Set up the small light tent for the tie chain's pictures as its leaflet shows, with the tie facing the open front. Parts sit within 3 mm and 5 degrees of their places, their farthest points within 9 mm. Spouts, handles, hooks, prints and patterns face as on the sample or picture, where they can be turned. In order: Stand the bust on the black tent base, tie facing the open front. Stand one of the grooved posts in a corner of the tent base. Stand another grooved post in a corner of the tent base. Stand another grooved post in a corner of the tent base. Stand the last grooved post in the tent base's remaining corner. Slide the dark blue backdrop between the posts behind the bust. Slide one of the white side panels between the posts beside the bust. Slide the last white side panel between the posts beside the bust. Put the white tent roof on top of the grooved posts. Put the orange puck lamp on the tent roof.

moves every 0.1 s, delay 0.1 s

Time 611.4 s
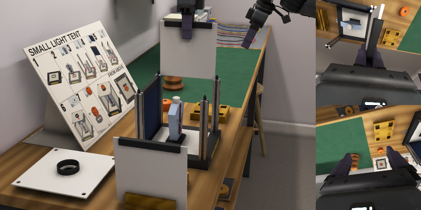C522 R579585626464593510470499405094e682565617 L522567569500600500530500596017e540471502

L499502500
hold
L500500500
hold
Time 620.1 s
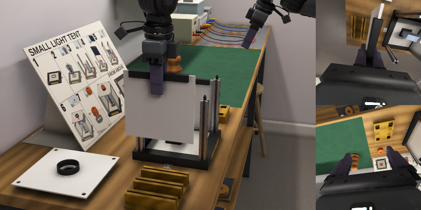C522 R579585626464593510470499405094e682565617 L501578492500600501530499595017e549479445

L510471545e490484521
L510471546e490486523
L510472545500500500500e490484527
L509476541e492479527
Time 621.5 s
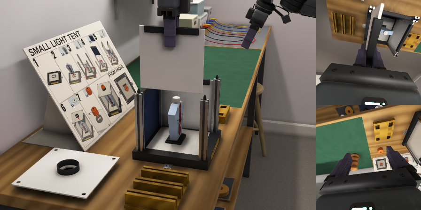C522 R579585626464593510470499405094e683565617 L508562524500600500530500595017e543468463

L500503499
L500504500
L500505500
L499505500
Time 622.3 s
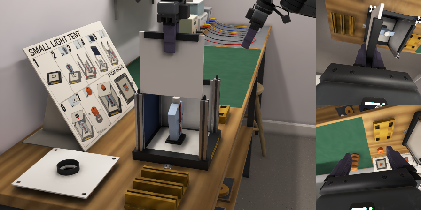C522 R579585626464593510470499405094e682565617 L508566523500600500530500595017e542471464

L500505500
L500504500
L500502500
hold
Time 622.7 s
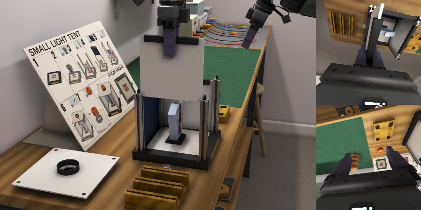C522 R579585626464593510470499405094e683565617 L508568523500600500530500595017e542472464

hold
L500507500
L500517500
L500529500
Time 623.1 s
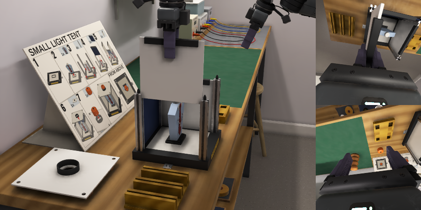C522 R579585626464593510470499405094e682565617 L508572524500600500530500595017e542474465

L500538500
L500543500
L500544500e496520510
L500541500e498520510
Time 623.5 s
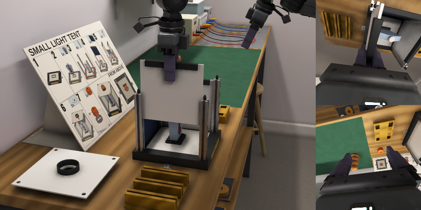C522 R579585626464593510470499405094e682565617 L508588524500600500530500595017e540481467

L500537500e498522509
L500533500e499519509
L500527500
L499521500
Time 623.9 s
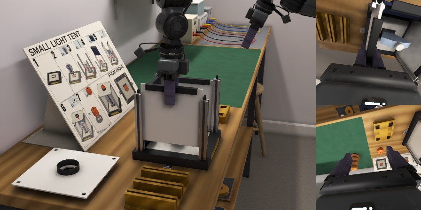C522 R579585626464593510470499405094e682565617 L508604524500600500530500595017e540490472

L499517499
L500511499
L500505500
L500502500
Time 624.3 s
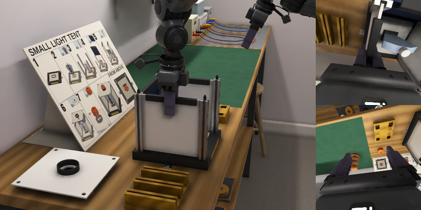C522 R579585626464593510470499405094e683565617 L508610523500600500530500595017e540495474

hold
hold
L500501500500500500514
hold
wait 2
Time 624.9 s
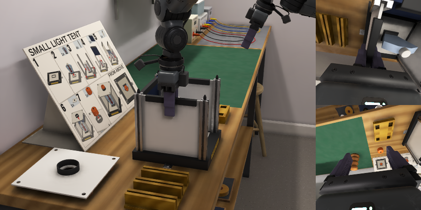C522 R579585626464593510470499405094e683565617 L508611523500600500530500595017e540495474

hold
hold
L500496500
L500489500
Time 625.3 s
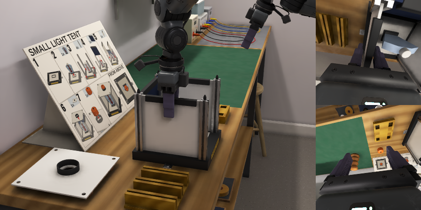C522 R579585626464593510470499405094e683565617 L508610523500600500530500595031e540495474

L500477500
L500465500
L499461500
L499464501
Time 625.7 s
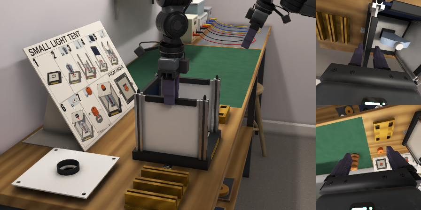C522 R579585626464593510470498405094e683565617 L508597523500600500530500595031e540487470

L500473500
L500483500
L501491500
hold
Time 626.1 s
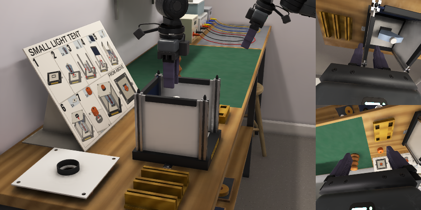C522 R579585626464593510470498405094e683565617 L508589523500600500530500595031e540483468

hold
hold
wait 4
B503501500
B511504500
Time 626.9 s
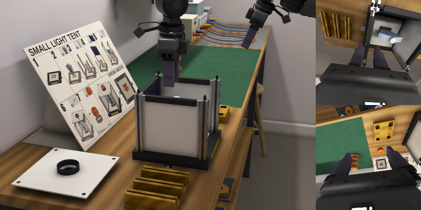C522 R579585626464593510470499405094e682565617 L508589523500600500530500595031e540483468

L499500500 B523509500
B534514500
B543518500
B551521500
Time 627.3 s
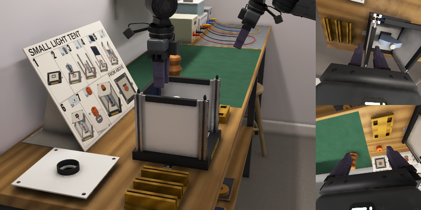C522 R570585626464593510470499405094e673565616 L499589523500600500530500595031e531483467

B556523500
B558525500
B558524500
B555523500
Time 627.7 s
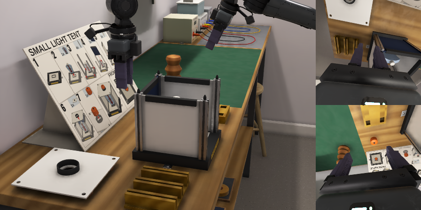C522 R541585623464593510470499405094e640565613 L470589520500600500530500595031e498483464

B549520500
B541517500
B532513500
B521509500
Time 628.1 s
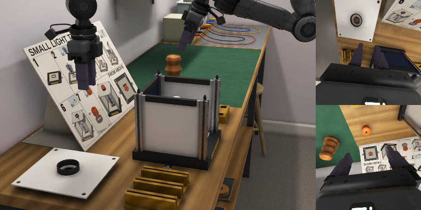C522 R518585621464593510470499405094e620565611 L447588518500600500530500595031e478483462

B510504500
hold
hold
hold
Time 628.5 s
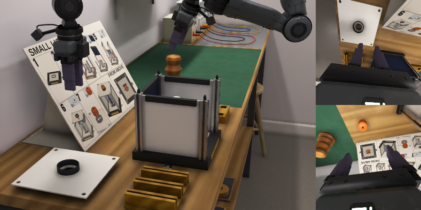C522 R514585620464593510470499405094e617565611 L443589518500600500530500595031e475483462

hold
hold
L499508498
L497519494
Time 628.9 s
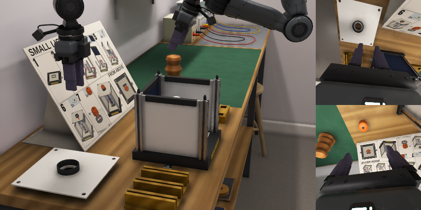C522 R514585620464593510470499405094e618565611 L443589517500600500530500595031e475484462

L496533490
L494543488500500500540
L494548486500500500540
L493549485500500500540
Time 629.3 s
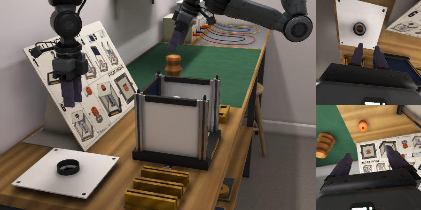C522 R514585620464593510470499405094e617565611 L441605513501600500530500595031e475494464

L493550485500500501540
L493549486500500501538
L495543488
L495535490
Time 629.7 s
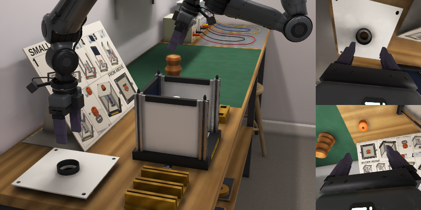C522 R514585620464593510470499405094e617565611 L438624507500600500530500595075e476504468

L496525493
L498516496
L499507499
hold
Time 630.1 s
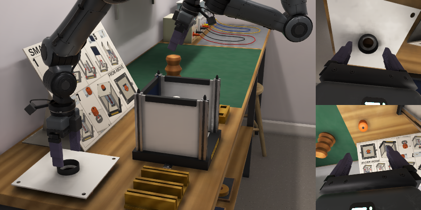C522 R514585620464593510470499405094e617565611 L437636504500600500530500595084e479513472

hold
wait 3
L500499499
hold
hold
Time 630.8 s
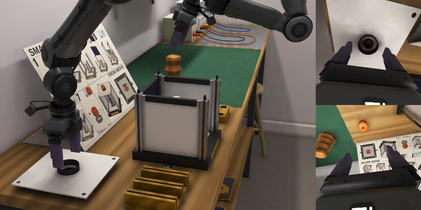C522 R514585620464593510470499405094e617565611 L437636504500600500530500595084e478513472

hold
L500505501
L500511501
L501515501
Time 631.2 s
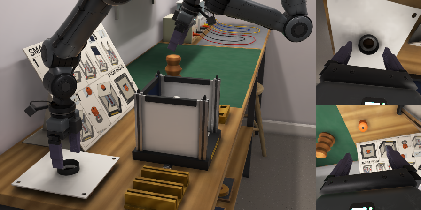C522 R514585620464593510470498405094e617565611 L436637504500600500530500595084e479514472

L501515500500500500460
L500511500500500500460
L500507499500500500460
hold
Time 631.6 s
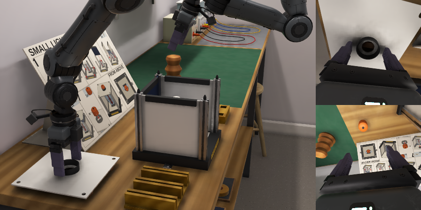C522 R514585620464593510470499405094e617565611 L437643504500600500530500595084e480519476

L500501500500500500460
L500500501500500500460
L500500500500500500490
L500500500500500500490
L500500500500500500490
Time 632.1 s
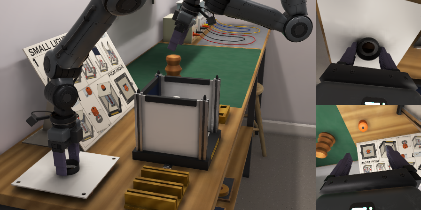C522 R514585620464593510470499405094e617565611 L437643504500600500530500595060e481519477

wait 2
L500491500
L500479500e493480487
L498462499e490468480
L499450499e491462475
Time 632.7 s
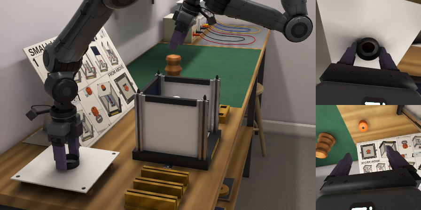C522 R514585620464593510470499405094e617565611 L437637504500600500530500595060e479515474

L500445500e494460475
L501445500
L503445502
L506446503
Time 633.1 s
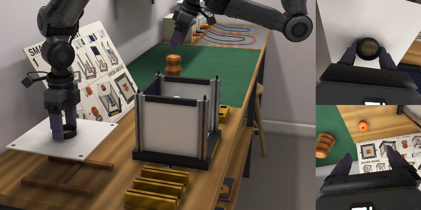C522 R514585620464593510470498405094e617565611 L437613504500600500530500595060e476498463

L513448507
L520451511
L530460517e503477489
L538470521e502482495
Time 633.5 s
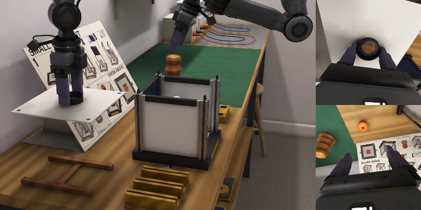C522 R514585620464593510470498405094e617565611 L444591508499600500530500595060e477485454

L544483524e500491501
L547493526e498499506
Re500500500 L549499527e496502512
L549502527e494504517
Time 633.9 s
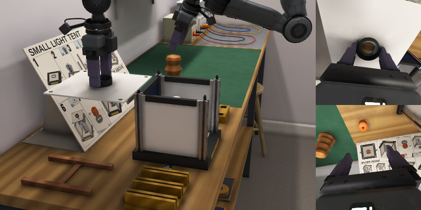C522 R514585620464593510470499405094e617566612 L467585519500600500530500595060e477481456

L547502528e493505522
L549504527e493508526
L549502527e493508530
L548502526e494507536
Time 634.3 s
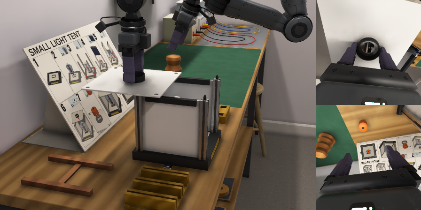C522 R514585620464593510470499405094e617565611 L488586531500600500530500595060e474484467

L548502526
L547503526
L543504524
L536505520
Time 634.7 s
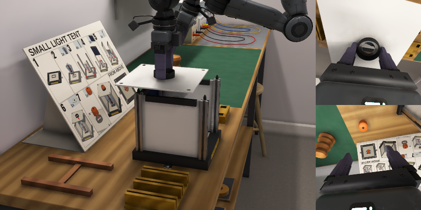C522 R514585620464593510470499405094e617565611 L506587541500600500530500595060e473487481

L524507513
L513508507
L505505503
hold
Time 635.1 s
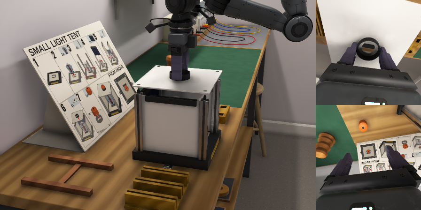C522 R514585620464593510470499405094e617565611 L515590546500600500530500595060e474492493

hold
hold
L499501500
L499503500
L499504499
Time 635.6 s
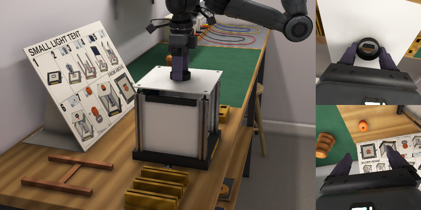C522 R514585620464593510470499405094e617565611 L515591546500600500530500595060e474493493

L499505500
L500505500
L500504500
L500504500
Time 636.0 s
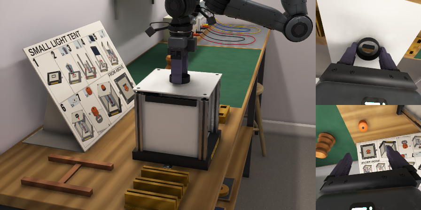C522 R514585620464593510470499405094e617565611 L515593546500600500530500595060e474494493

L500505501
L500505500
L500504500
L500503500
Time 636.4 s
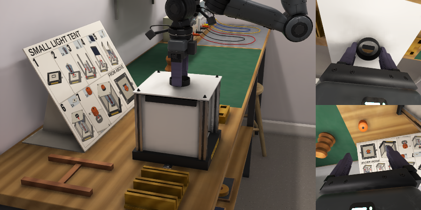C522 R514585620464593510470499405094e617565611 L515595546500600500530500595060e474496493

L500502500
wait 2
L500501499
L500500499500500500524
hold
L500500500
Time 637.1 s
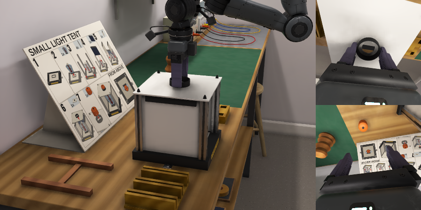C522 R514585620464593510470499405094e618565611 L515595546500600500530500595060e474496493

hold
hold
hold
L500499500
L500495500
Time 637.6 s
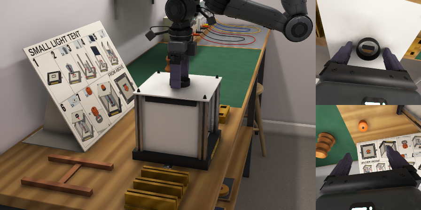C522 R514585620464593510470499405094e617565611 L515595546500600500530500595084e474496493

L500490500
L500484500
L500481500e498483500
L500485500e498483501
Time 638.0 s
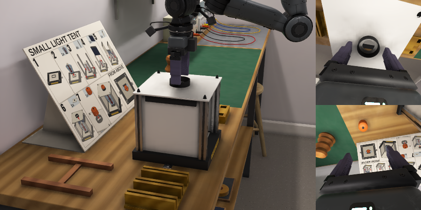C522 R514585620464593510470499405094e617565611 L515590546500600500530500595084e474491493

L500491500e500486504
hold
hold
hold
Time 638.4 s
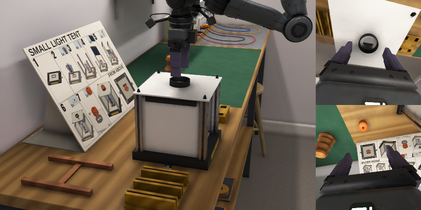C522 R514585620464593510470499405094e617565611 L515587546500600500530500595084e474487494

B499497500
B498489500
B497478500
B495466500
